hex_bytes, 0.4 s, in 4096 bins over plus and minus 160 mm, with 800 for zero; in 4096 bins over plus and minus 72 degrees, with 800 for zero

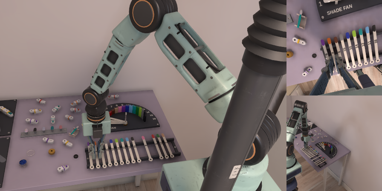R -107 813 735, 0 100 0, 97 0 24, 9. Base. Camera 1626, 5 58 81, 100 -9 0

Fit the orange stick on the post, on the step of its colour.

82C8156A18008007DDFFF800800800
